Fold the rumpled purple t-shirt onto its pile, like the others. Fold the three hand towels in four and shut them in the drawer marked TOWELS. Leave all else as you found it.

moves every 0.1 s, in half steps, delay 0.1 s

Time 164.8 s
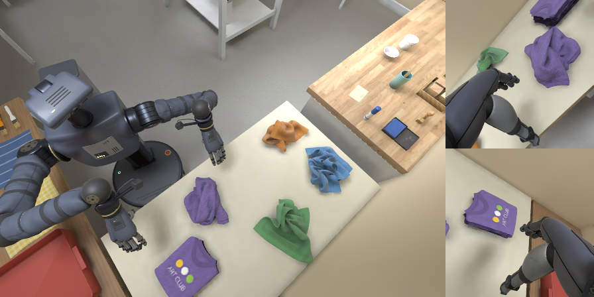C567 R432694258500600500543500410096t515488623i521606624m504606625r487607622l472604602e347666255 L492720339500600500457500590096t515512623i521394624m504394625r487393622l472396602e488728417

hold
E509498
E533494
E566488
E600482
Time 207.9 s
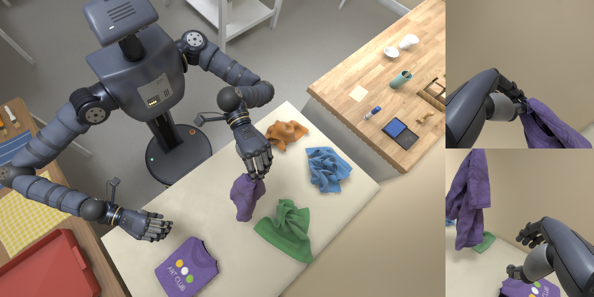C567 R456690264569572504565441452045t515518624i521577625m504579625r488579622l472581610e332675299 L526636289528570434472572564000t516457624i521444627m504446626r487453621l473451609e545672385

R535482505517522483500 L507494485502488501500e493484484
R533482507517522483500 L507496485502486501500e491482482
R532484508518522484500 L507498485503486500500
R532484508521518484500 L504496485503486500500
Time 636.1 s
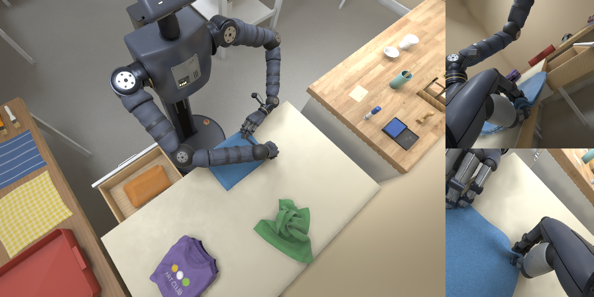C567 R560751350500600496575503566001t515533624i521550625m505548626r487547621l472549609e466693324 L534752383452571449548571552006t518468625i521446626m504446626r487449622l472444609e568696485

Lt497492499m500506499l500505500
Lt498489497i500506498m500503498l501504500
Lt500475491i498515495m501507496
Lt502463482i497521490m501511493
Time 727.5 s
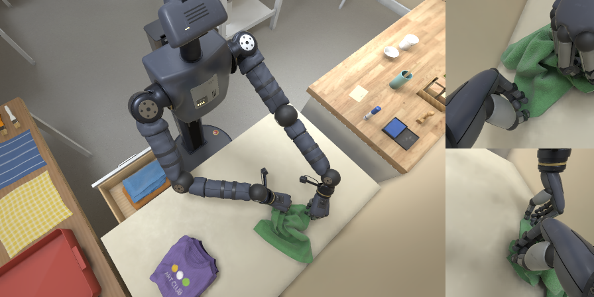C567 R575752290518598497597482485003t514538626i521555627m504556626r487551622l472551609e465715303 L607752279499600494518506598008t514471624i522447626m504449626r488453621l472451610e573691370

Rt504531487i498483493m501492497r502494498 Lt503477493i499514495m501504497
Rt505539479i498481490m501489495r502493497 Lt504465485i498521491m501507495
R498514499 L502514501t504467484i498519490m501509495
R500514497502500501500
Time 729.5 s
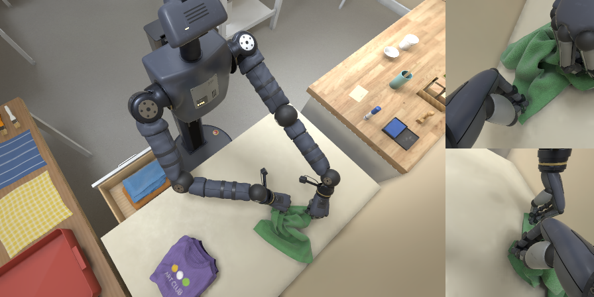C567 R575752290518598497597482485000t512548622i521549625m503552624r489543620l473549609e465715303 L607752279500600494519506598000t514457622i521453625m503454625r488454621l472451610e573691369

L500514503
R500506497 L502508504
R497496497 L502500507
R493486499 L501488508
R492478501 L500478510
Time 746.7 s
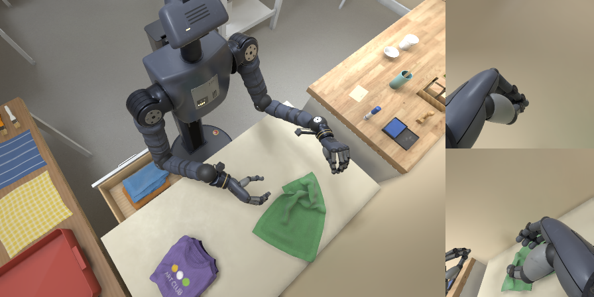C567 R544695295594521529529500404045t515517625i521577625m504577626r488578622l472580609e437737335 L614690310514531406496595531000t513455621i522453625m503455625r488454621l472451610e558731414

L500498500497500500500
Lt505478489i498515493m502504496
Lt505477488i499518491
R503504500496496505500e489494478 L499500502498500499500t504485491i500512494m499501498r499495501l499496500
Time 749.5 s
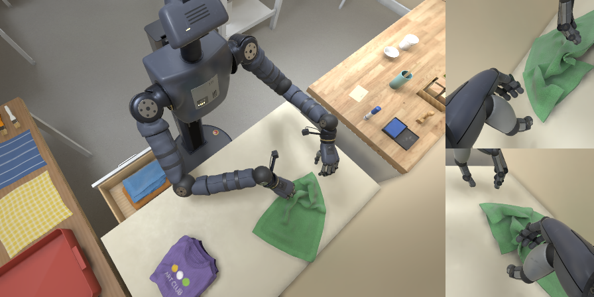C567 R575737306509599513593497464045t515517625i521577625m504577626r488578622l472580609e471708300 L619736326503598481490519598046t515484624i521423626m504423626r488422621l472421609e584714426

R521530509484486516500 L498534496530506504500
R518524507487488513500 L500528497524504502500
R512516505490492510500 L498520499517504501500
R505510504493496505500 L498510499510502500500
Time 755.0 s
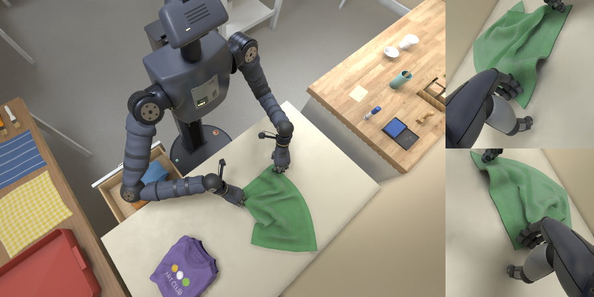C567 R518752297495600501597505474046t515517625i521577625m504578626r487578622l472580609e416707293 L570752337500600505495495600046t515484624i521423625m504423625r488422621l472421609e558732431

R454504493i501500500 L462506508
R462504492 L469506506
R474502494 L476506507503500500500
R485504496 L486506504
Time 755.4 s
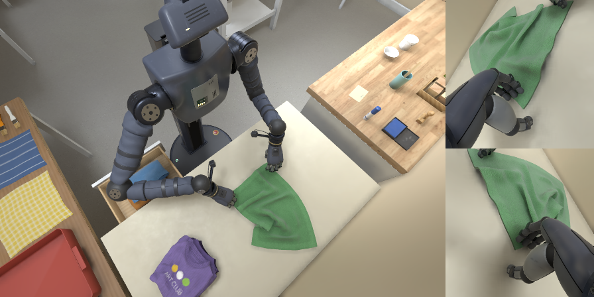C567 R508752296495600501597505474045t515517625i521577625m504577625r487578622l472580609e406702293 L563752339500600505495495600046t515484624i521423626m504423625r488422621l472421609e551735432

L493506502
L497506500502500501500
Ri499500500 L499506502
Lm500499501e487504497
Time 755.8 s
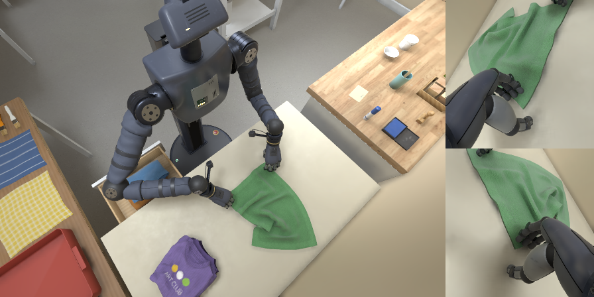C567 R506752296495600501597505474045t515517625i522577625m504577625r487578622l472580609e404701293 L561752339500600505494495600046t515484624i521423626m504423625r488422621l472421609e549735432

B495500500
B485500500
R499502502m501500500 Li499500500 B471500500
B459500500
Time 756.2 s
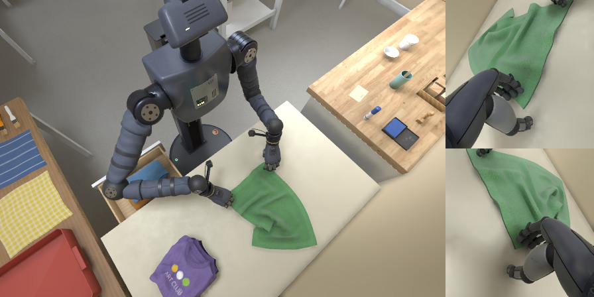C567 R505752297495600502597505474046t515517625i520578625m504577625r487578622l472580609e403700295 L560752340500600504494496600046t515484624i521422626m504423625r488422621l472421609e546736433

B449500500
Ri501499500 Li501502499 B442500500
B438500500
Rm500501500 Li501502500 B438500501
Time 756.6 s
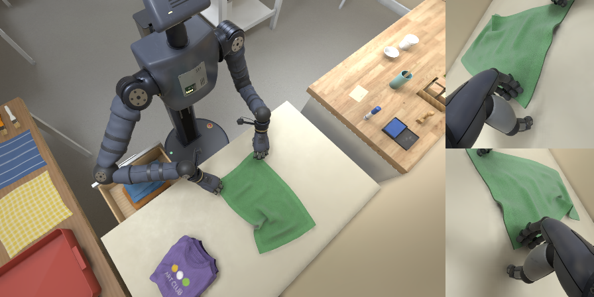C567 R491752313495600501597505474046t515517625i521578625m505577625r487578622l472580609e389700312 L546752357500600504494496600047t515484624i520422625m504422626r488422621l472421609e532736449

B442500501
Rm499501500 Lm501500500 B449500500
B459500500
Li500501500 B471500500
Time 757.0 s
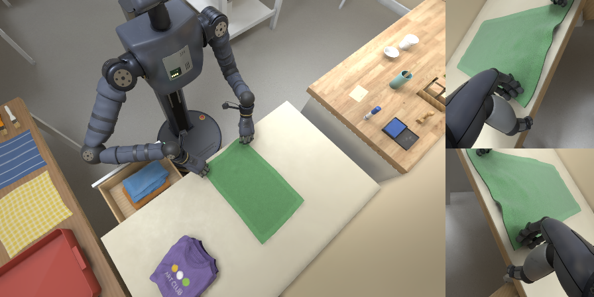C567 R474752333495600501597505474046t515517625i521577625m504578625r487578622l472580609e374701331 L530752377500600504494496600046t515484624i521423625m504422626r488422621l472421609e516736469

B484500500
Rm500499500
R504502495502498501500 Lm499500500
R503502497 Li500499500
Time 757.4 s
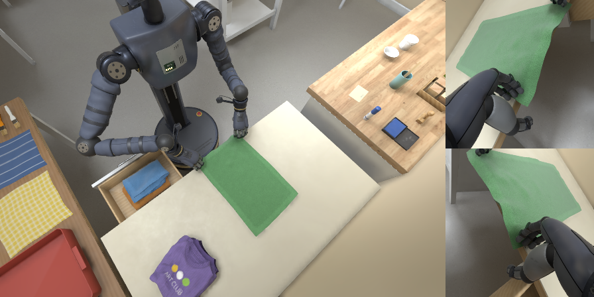C567 R469752340495600501597505474046t515517625i521577625m504578625r487578622l472580609e368701337 L524752384500600505494495600046t515484624i521423625m505423625r488422621l472421609e511736476

Lm499498501
Ri500501500 Lm499497501
Rm500501500 Lm499496501
hold
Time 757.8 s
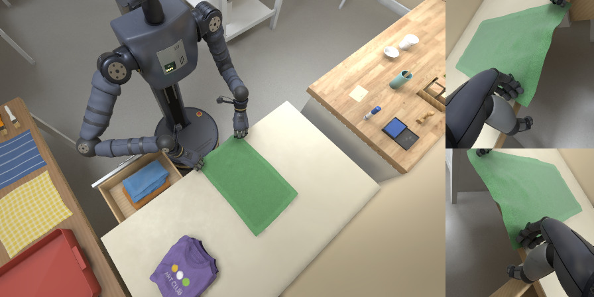C567 R469752339495600502597506475045t515517625i521577625m504577625r487578622l472580609e369700337 L525752383500600505495495600045t515484624i521423625m504424625r488422621l472421609e511736475

Li499499500
Lm500496502
Rm501502501 Lm500495502
R501490498t500506500i500495500m500496501r500494499l500495500 L503490500497500500500t500495500i500504500m500503501r500505500l500506500
R504470495498502499500 L504470498493498499500m500504500
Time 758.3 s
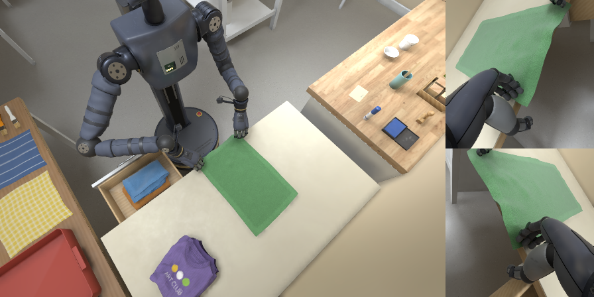C567 R469752339494600502597506475045t515517625i521577625m504577625r487578622l472580609e369700337 L525752383500600505495495600045t515484624i520423625m504424625r488422621l472421609e511736475

R513452487498506496500t500505500i500495500m500495500r500494500l500495500 L508454496486496499500i501505500m500506500r500505500e484504492
R525444476498508496500t500504499m500498499r500495500l500494500 L514444493478496498500t500499500i500501500m500501500r500504500l500503500e466510485
R536446462498510496500t501513497i499494499m500496499r500495500l500494500 L516450490478496498500t500492499i500504500m500502500r500505500l500504500e472508490
R548460451500510497500t500503499i500498500m500499500r500496500 L519464487478496498500t500498500i500502500r500501500l501500500
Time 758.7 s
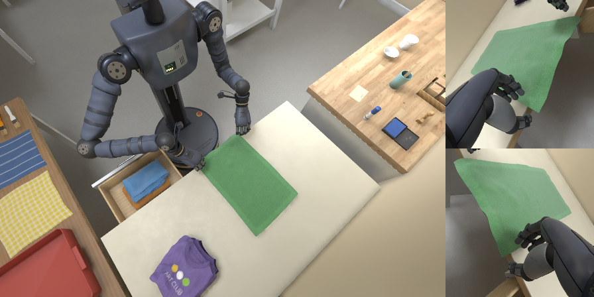C567 R473742335497600500596503471033t515524624i521571625m504572625r487570622l472572609e371699335 L527742382501600492492508599036t515479624i521428625m504428626r488429621l472427609e508737474

R555472447500508497500t501507498i500496499m500497499r500502500l500502500 L523476485480496499500t500493499i500504499m500504499
R557480443500508497500t500493501i500502500m500500501 L523484485481496498500t500502501i500500501m500501500l500498500
R557484443500508497500 L521486484481496498500i500499500
R556490442498508499500i500502501m500501501 L518488484481496498500
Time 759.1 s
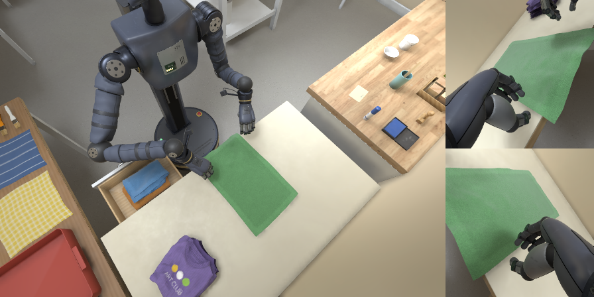C567 R485736324499600501594501465027t516527623i521569625m504570625r487570622l472572609e382700331 L532737378503598478490522597029t515475624i521430626m504431625r488429621l473427609e506737474

R557494441498508499500 L520488483481496498500t500501500m500499500
R560498440500510500500 L521488481481496498500e505498509
R560500440500512503500 L522488479480496496500e513496513
R558502442502512504500 L525490479478496498500
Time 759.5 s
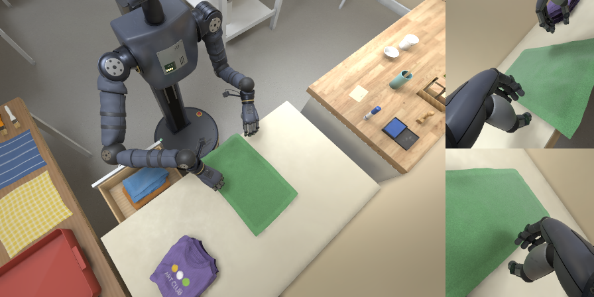C567 R498735311499600501591502458032t515523624i521570626m504570626r487571622l472572609e395700329 L536734373505593465487536593032t515477625i521429625m504430625r488429621l472427609e505737475

R558504442500510503500 L525490479478496498500
R557506441500510503500 L523490478480498496500
R557510441500512503500 L525492476480498496500
R557512441500512503500 L525494476480496496500
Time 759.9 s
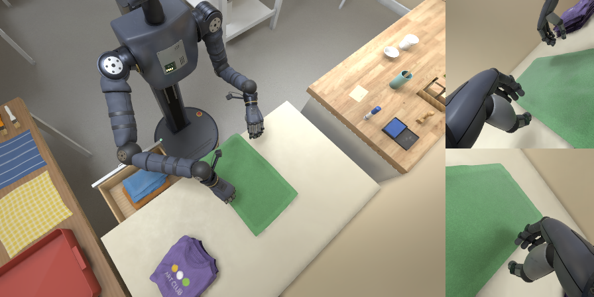C567 R510736298496600503587505451032t515523624i521570626m504570626r487571622l472572609e412698328 L541731368508587451486550586032t515477625i521429625m504430625r488429621l472427609e505737476

R554514444500510503500 L523496478481496498500
R551514448500508503500 L521496478484496497500
R540514458500508503500 L518498481487496497500e507498498
R530512467499506502500 L514500486488498498500e509498502
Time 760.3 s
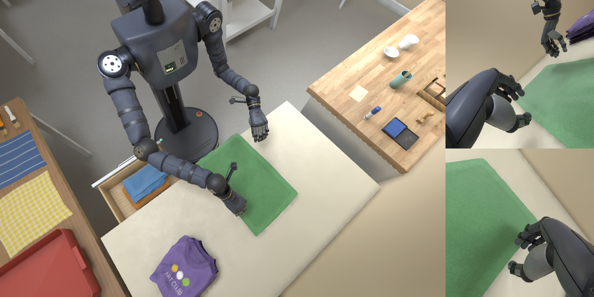C567 R522739286493600505583509445032t515523624i521570626m504570626r487571622l472572609e430693330 L547730363511579440485561578032t515477625i521429625m504429625r488429621l472427609e504738475

R517510480499504502500 L508500494493500499500
R506504492 L503500497
R501500498
R500500500498500499500
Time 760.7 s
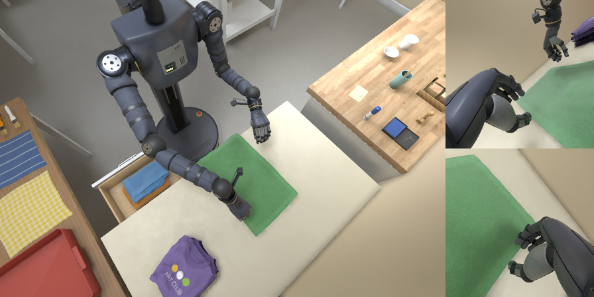C567 R525741283492600506582510443032t515523624i521570626m504570626r487571622l472572609e439689332 L548730361512577437485564575032t515477625i521429625m504429625r488429621l472427609e506737475

hold
hold
L497496497497500500500
L495492491496502499500
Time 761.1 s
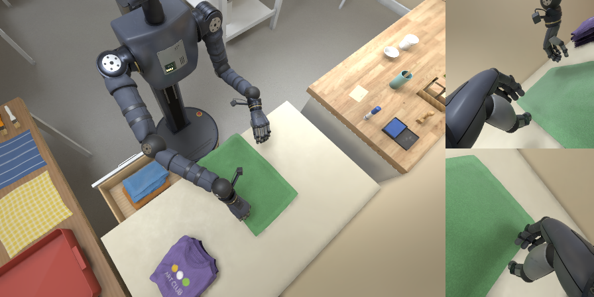C567 R525741283493600505582509443032t515523624i521570626m504570626r487571622l472572609e438689333 L548730361512577437485564575032t515477625i521429625m504429625r488429621l472427609e506737475

L490488484493506499500
L488484477490508500500
L487478471487510500500
L487474466483510499500e512498482
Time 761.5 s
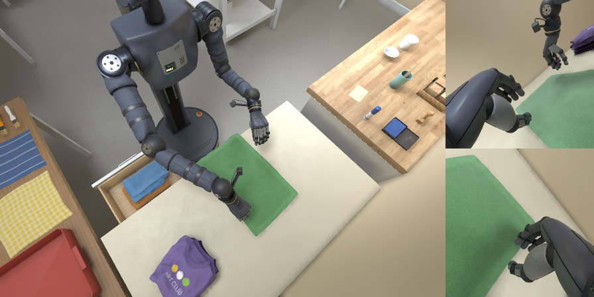C567 R525741283493600505582509443032t515523624i521570626m504570626r487571622l472572609e438689332 L546727357510573432489569572032t515477625i521429625m504429625r488429621l472427609e507737473

L485468462480512499500e511498478
L485464459479512501500
L486460457477510499500
L487456456476508501500
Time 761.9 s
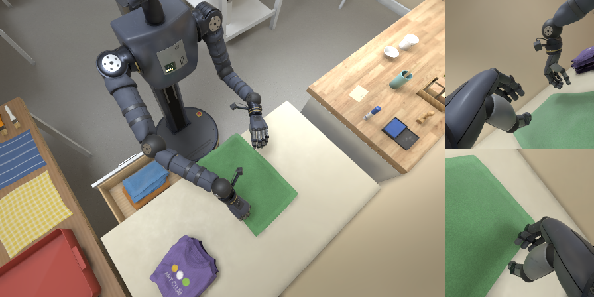C567 R525741283493600505582509443032t515523624i521570626m504570626r487571622l472572609e438689332 L542719348504562421495579561032t515477625i521429625m504429625r488429621l472427609e510736469

L491454454475506502500
L497454453473502504500e524488468
L503454453475500505500e527486468
L510458454476496506500e529484465
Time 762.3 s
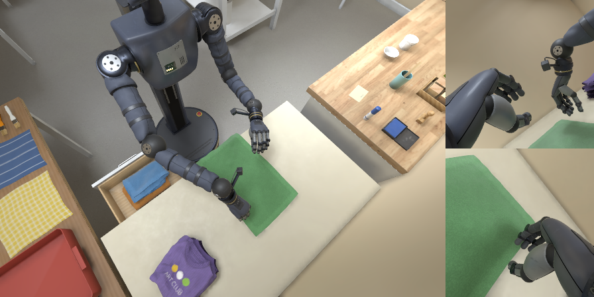C567 R525741283493600505582509443032t515523624i521570626m504570626r487571622l472572609e438689332 L541709337500546411495589546032t515477625i521429625m504429625r488429621l472427609e515734462

L518462453480492509500e528482463
L527468452485488511500e529480462
L532476451491486511500e530478460
L538488451495484512500e530476460
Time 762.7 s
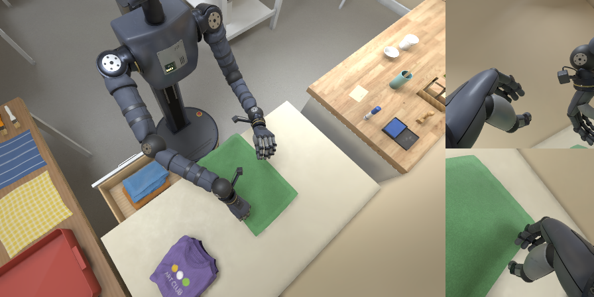C567 R525741283493600505582509443032t515523624i521570626m504570626r487571622l472572609e438689333 L546701326503534406486593533032t515477625i521429625m504429625r488429621l472427609e521730454

L545498452501480514500e529472462
L548510454509478515500e529470462
L548522454515478513500e529468462
L548534457524478512500e531466463
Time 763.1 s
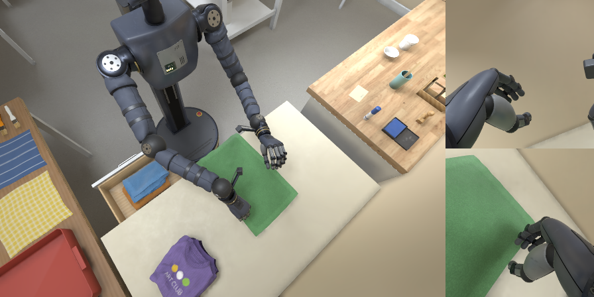C567 R525741283493600505582509443032t515523624i521570626m504570626r487571622l472572609e438689332 L556702316513538408472590533032t515477625i521429625m504429625r488429621l472427609e528724445

L548542464529480511500e529464465
L544552469534482512500e530462467
L540556476538484511500e527460468
L536558485542488509500e525460469
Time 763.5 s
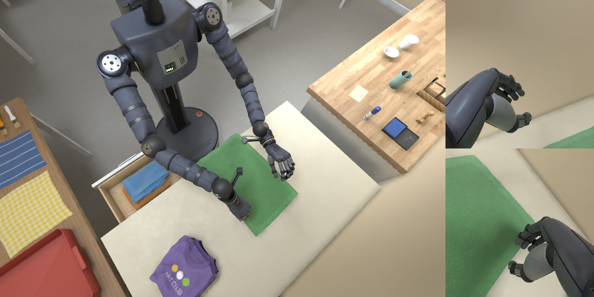C567 R525741283493600505582509443032t515523624i521570626m504570626r487571622l472572609e438689332 L567713309522559422459578547032t515477625i521429625m504429625r488429621l472427609e534717437

L529560493544490510500e524460471
L524560499546494510500e523458472
L518554507546498510500e522458474
L513548513544500510500e519460477
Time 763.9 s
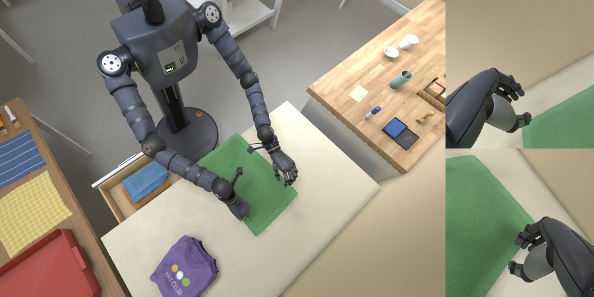C567 R525741283493600505582509443032t515523624i521570626m504570626r487571622l472572609e438689332 L573727308521582447451556567032t515477625i521429625m504429625r488429621l472427609e539708431

L510542519542504512500e518462478
L505536522541506510500e517462480
L501528524538508511500e514462483
L500522526534508512500e511466483
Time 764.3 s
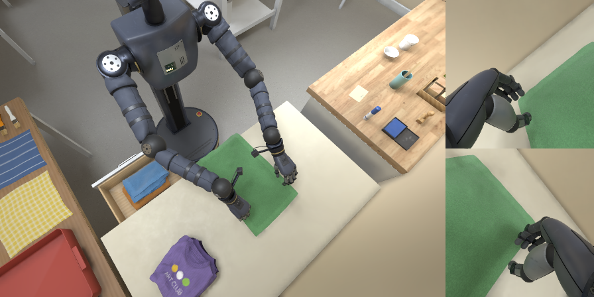C567 R525741283493600505582509443032t515523624i521570626m504570626r487571622l472572609e438689332 L574736314513596475450528582032t515477625i521429625m504429625r488429621l472427609e543700426

L498514524529510511500e510468485
L495510525525510510500e509472489
L495506522522510511500e508474491
L496504520520510511500e506476489
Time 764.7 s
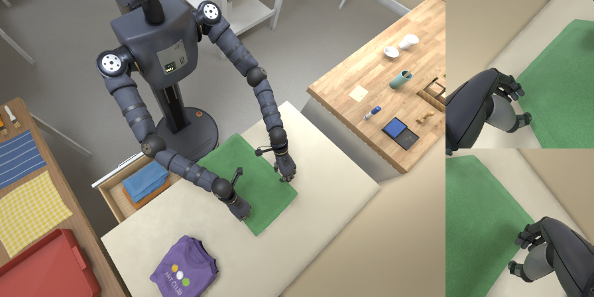C567 R525741283493600505582509443032t515523624i521570626m504570626r487571622l472572609e438689332 L573740320504600495454506589032t515477625i521429625m504429625r488429621l472427609e545693423

L494500516516508508500e503480490
L494498513511506506500e505486494
L497498510509506505500e503488497
L498498509
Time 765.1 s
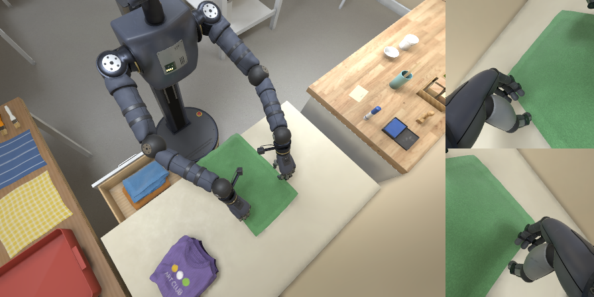C567 R525741283493600505582509443032t515523624i521570626m504570626r487571622l472572609e438689332 L572740324498600506460494591032t515477625i521429625m504429625r488429621l472427609e546689421

L497498503503502503500
hold
L500498500
hold
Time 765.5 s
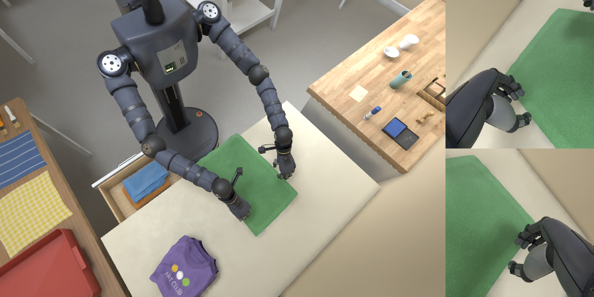C567 R525741283493600505582509443032t515523624i521570626m504570626r487571622l472572609e438689332 L572740325496600508461491592032t515477625i521429625m504429625r488429621l472427609e546688421

hold
B502500500
B511500500
B525500500
B539500500
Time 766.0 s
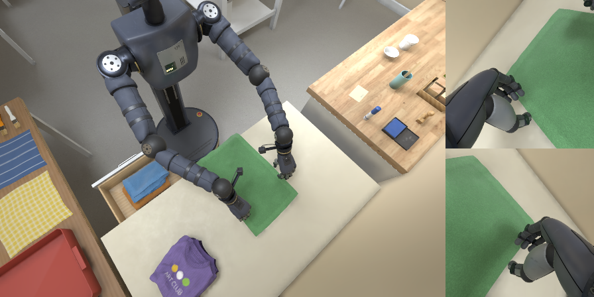C567 R525740282493600505582508443032t515523624i521570626m504570626r487571622l472572609e439689331 L573739324497600508461492592032t515477625i521429625m504429625r488429621l472427609e548688420

B548500500
B551500501
B546500501
B535500500
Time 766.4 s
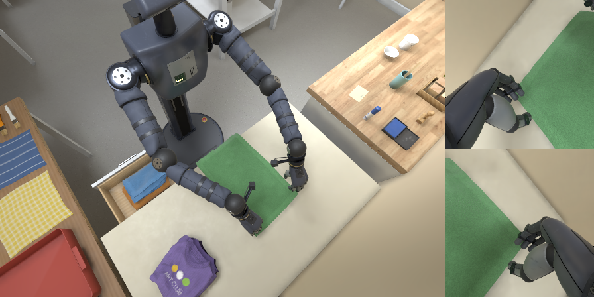C567 R538741266493600505582509443032t515523624i521570626m504570626r487571622l472572609e452689316 L586740308496600508461491592032t515477625i521429625m504429625r488429621l472427609e560688405

B521500500
hold
hold
hold
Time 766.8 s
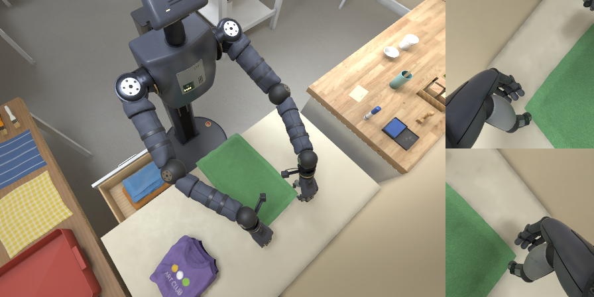C567 R546742258492600506582509443032t515523624i521570626m504570626r487571622l472572609e458689308 L593740300496600509461491592032t515477625i521429625m504429625r488429621l472427609e567688397

hold
hold
hold
hold
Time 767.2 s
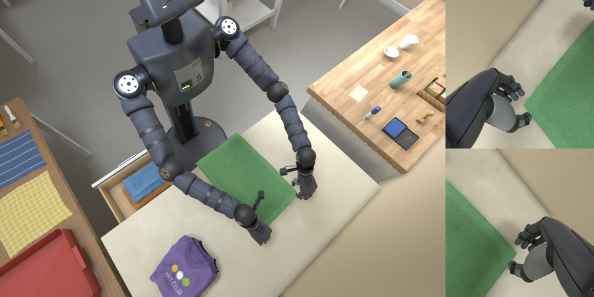C567 R545741259493600505582509443032t515523624i521570626m504570626r487571622l472572609e458689309 L592739301496600508461491592032t515477625i521429625m504429625r488429621l472427609e566688397

hold
R500504500 L501506498
R505514494 L505518491
R508524491 L507530488498500499500
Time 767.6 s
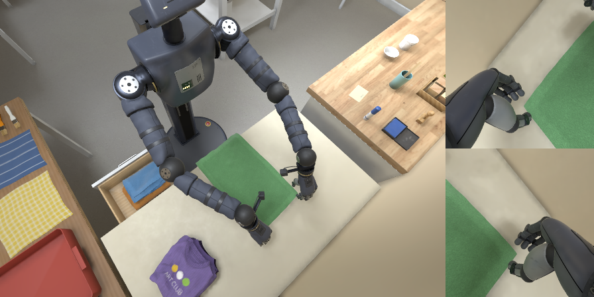C567 R545741259493600505582509443032t515523624i521570626m504570626r487571622l472572609e459689309 L592740301496600508461491592032t515477625i521429625m504429625r488429621l472427609e566688397

R508530491498500499500 L507534488
R505534497 L505538494
R501534498 L501536496
R501528498 L501530498
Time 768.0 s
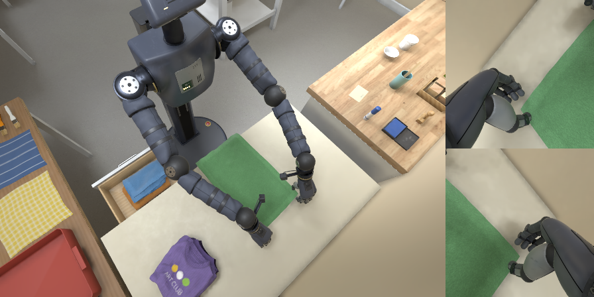C567 R546747257493600504582508443032t515523624i521570626m504570626r487571622l472572609e463689311 L594747298497600507461492592032t515477625i521429625m504429625r488429621l472427609e562688393

R501520498 L500518500
L502508501
hold
hold
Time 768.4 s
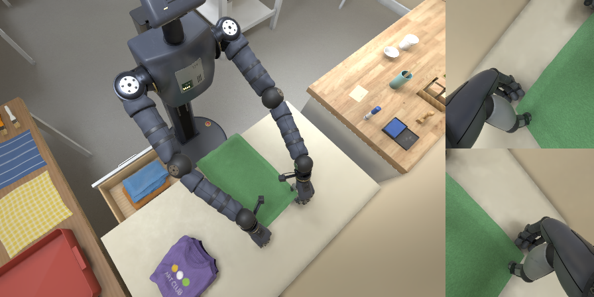C567 R547752257493600504582508443032t515523624i521570626m504570626r487571622l472572609e465689313 L594752298497600507461492592032t515477625i521429625m504429625r488429621l472427609e560689392

hold
R500502500 L500500500
R500504500 L500504500
R499504502 L499506502
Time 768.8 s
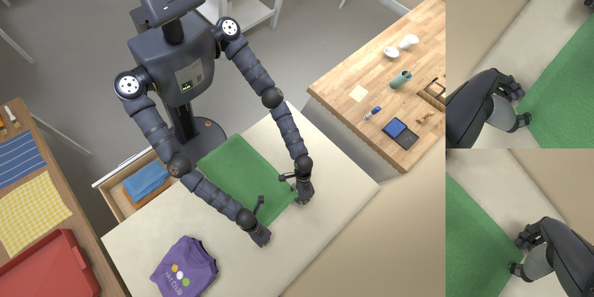C567 R546752257493600504582508443032t515523624i521570626m504570626r487571622l472572609e465689313 L594752298497600507461492592032t515477625i521429625m504429625r488429621l472427609e560689391

R499506502 L499508502
R499508502 L499508502
R500510500i500501500 L499512502i500500501
R500510500
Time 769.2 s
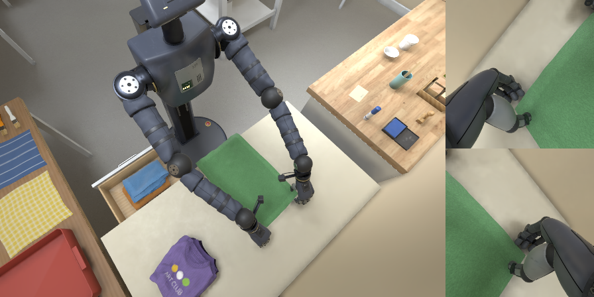C567 R546753257494600504582508443032t515523624i521570625m504570626r487571622l472572609e465690313 L594752298497600507461493592032t515477624i521429625m504430625r488429621l472427609e559690391

hold
hold
Rt500503501i500497501m500496500r500496500l500496500 Lt500495500i500504500m500504500r500504500l500504500
R499510502500500500500t500504501i500496501m500495500r500495500l500495500 L500512503498500499500i500505500m500505500l500505500
R497510500498500499500t500504500i500495500m500495500r500495500l500495500 L499512504496500499500t500495500i500506500m500505500r500504500l500505500
